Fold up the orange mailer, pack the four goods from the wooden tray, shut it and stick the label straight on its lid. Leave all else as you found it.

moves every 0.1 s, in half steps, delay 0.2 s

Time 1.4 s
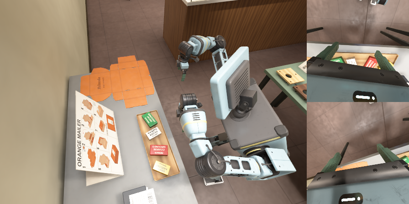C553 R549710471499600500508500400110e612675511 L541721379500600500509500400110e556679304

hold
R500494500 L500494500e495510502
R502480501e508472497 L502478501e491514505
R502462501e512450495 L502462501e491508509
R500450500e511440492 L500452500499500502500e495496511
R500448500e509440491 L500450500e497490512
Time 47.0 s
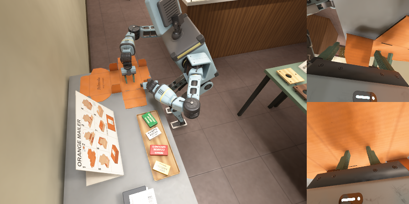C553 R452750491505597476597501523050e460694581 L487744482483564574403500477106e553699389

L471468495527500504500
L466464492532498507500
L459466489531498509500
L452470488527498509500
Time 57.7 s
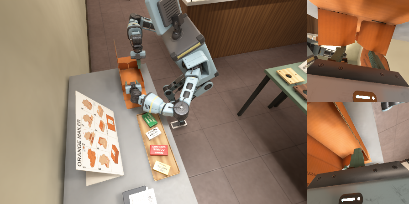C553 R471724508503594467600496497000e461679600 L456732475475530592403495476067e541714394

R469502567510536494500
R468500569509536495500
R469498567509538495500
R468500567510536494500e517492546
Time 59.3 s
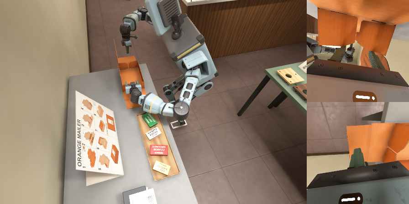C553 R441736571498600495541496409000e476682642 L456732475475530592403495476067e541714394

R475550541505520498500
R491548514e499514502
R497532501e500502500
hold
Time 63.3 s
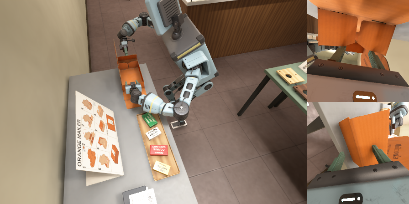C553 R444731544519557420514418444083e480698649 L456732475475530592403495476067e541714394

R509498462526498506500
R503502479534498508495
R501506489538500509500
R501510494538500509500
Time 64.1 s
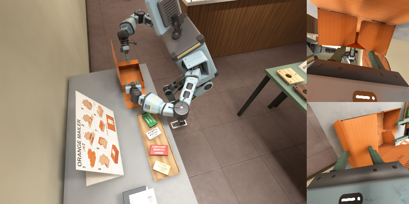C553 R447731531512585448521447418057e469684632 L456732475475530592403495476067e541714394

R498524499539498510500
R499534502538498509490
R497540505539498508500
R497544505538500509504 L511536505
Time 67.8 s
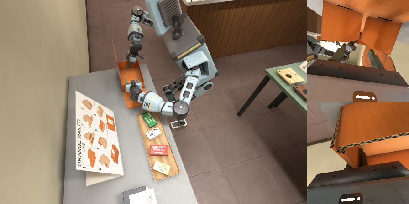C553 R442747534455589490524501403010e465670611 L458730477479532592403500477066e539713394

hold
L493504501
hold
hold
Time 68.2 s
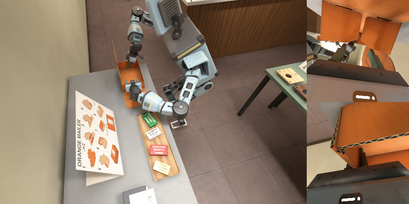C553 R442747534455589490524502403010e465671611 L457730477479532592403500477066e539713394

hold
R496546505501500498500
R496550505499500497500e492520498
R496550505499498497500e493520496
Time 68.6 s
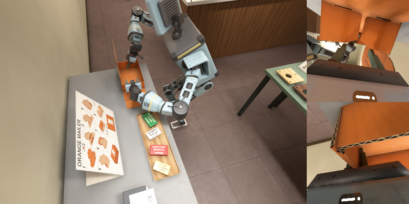C553 R442747534455589490524501403010e465671611 L457730478479532592403500477066e539713395

hold
hold
hold
R495548506510498503500 L496502500
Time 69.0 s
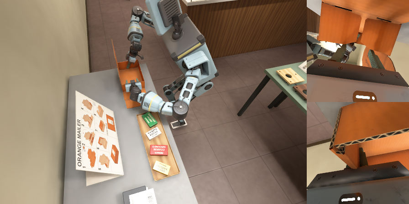C553 R442747534456589490523500403010e465670612 L457730478479532592403500477066e539713395

R494550508518498504500
hold
R494550508512502503497
hold
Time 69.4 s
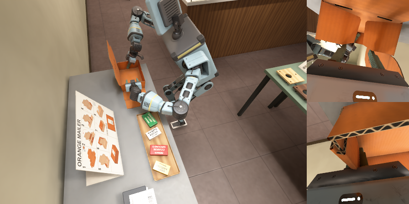C553 R442748534456589492525504403011e465670610 L457730478479533592403500477066e539713395

hold
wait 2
R495550506504502502500
R496550505496502500500
R496550503492502498500
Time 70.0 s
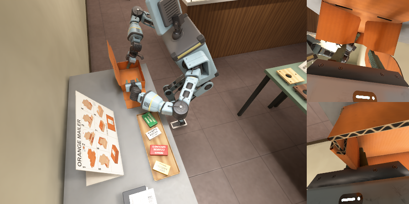C553 R442748534456589492525504403011e465670610 L457730478478533592403500477066e539713395

R496552503489500499500
R496550500491498500500
hold
hold
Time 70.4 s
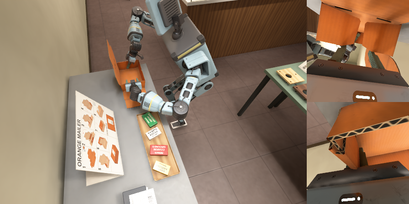C553 R442748534457590488523498403010e465672613 L457730478478532592403499477066e539713394

hold
hold
R495552502497496501500
R496552505501496503500
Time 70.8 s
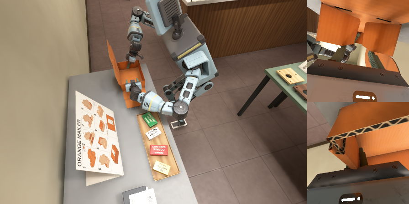C553 R442748534457590488523498403010e465672613 L457730478478532592403499477066e539713395

R496552505505498503500
R495552506507498504500e490518480
R495552506507498504500e491514478
R494550508509498504500
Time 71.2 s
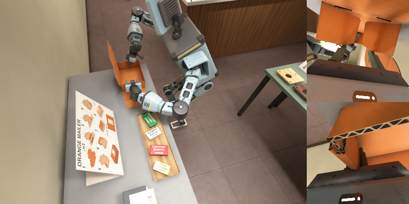C553 R442748534457590490523500403010e465671611 L457730478478532592403500477066e539713395

hold
hold
R495550506
hold
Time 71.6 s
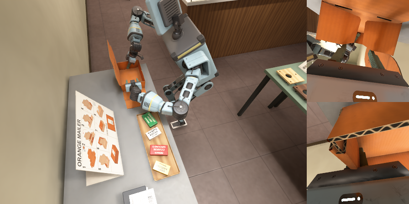C553 R442748534457590492524502403010e465670610 L457730478478532592403500477066e539713395

R493552505505500504500
hold
R494552504503500504500
hold
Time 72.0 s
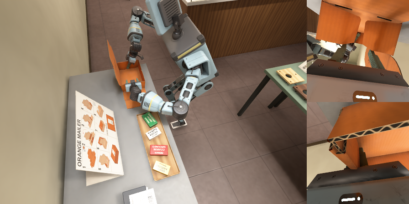C553 R442748534457590491524502403010e465670610 L457730478479533592403500477066e539713395

hold
R494546504 L499492479493498496500
R494538504 L504478460485496495460
R494530504 L508474446478492489460e526454484
R494524504 L511478441477486484460e530450484
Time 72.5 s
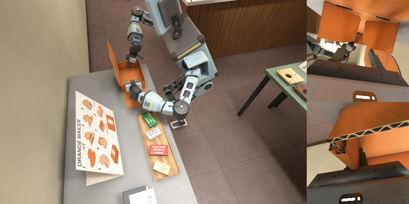C553 R442748534457590491524502403010e465670610 L458728475478536591403500476066e539712394

L510488447478480481460e534460485
R494522504 L510502456482474478465e532472489
L507510463484472479500e529476490
L506512465485472480500e523478494
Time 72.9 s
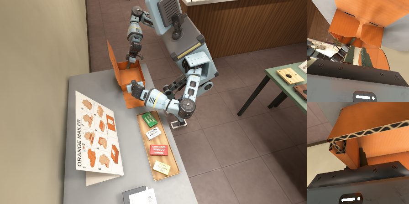C553 R442748534457590491524502403010e465670611 L460724465474551582406505467021e546703391

L507512468486470478500
L506512470488470479500
L508516470486470478500
L507514468486472478500
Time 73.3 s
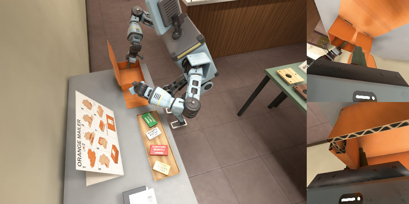C553 R442748534457590491524502403010e465670611 L463726456466565568419516444000e552698389

L507514468486472478500
L507514468486470478500
L507512468486470478500
L507512468488470479500
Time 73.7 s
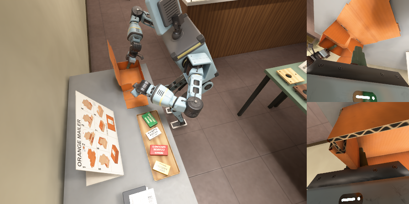C553 R442748534457590491524502403010e465670610 L465729449464577553436521426000e554696388

L504514469488472479500
L506514470486472478500
L506512470486470478500
L507512468486470478500
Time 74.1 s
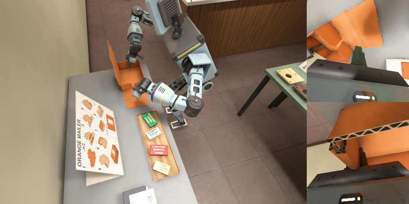C553 R442748534457590491524502403010e465670610 L467731442467586538457523412000e554694388

L507514468486472478500e486486502
L506516470486472478500e482486505
L506520470486470478500e482490505
L505524471486470478500
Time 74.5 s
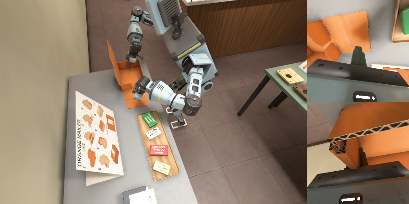C553 R442748534457590491524502403010e465670610 L469734436475594523481519404000e552692389

L505526471486472478500
L504530473488472479500
L504536473486470478500
L505540476487472480500
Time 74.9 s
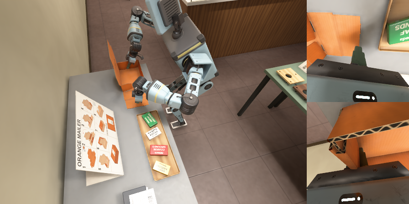C553 R442748534457590491524502403010e465670610 L471739429488599509505510401000e547690390

L502544481491482487500
L501546489495490491500
L499532497498496495500
hold
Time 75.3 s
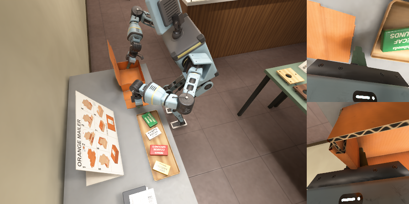C553 R442748534457590491524502403010e465670610 L472746425498600501522502403000e543692392

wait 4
L498500499
hold
hold
hold
L498508504
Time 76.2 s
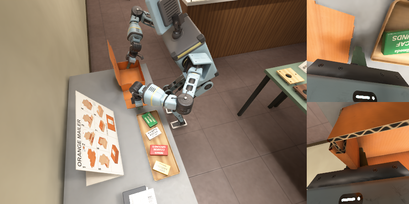C553 R442748534457590491524502403010e465670610 L472750424500600500524500403000e542693392

L496514507e492496503
L496518509
L496516509
hold
L497510505500500500500
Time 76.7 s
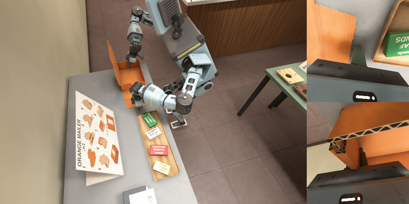C553 R442748534457590491524502403010e465670611 L472752426500600500524500403000e541693392

hold
hold
L495508511
L494508517
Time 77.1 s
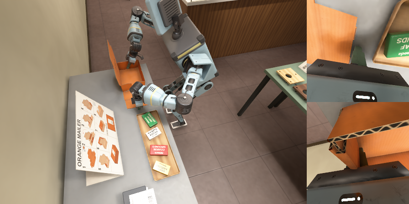C553 R442748534457590491524502403010e465670611 L472752426499600499525500403000e541693392

L492506521
L492504521
L495498515503500499500
L495490511508500502500
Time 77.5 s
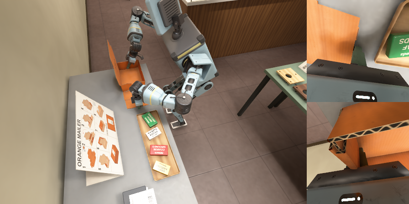C553 R442748534457590491524502403010e465670611 L471752428500600500525500403000e540693393

L496480513520502505500
L494472517532502507500
L492470521538500509500
L491472522541500511500
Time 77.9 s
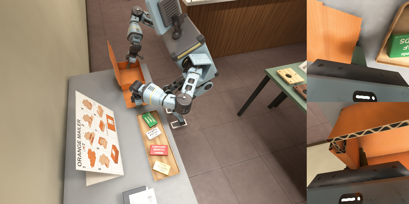C553 R442748534457590491524502403010e465670611 L471750429498600505525505403000e541693392

L492476525542502509500
L491482527542502509500
L490490533539500510500
L489498537539500510500
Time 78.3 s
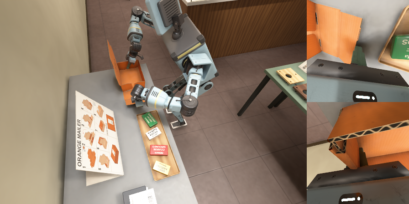C553 R442748534457590491524502403010e465670611 L471743431492595531524532408000e548695390

L489500537540500509500
L489498532540500509514e512512497
L489490532539500510500
L489478532538500509540
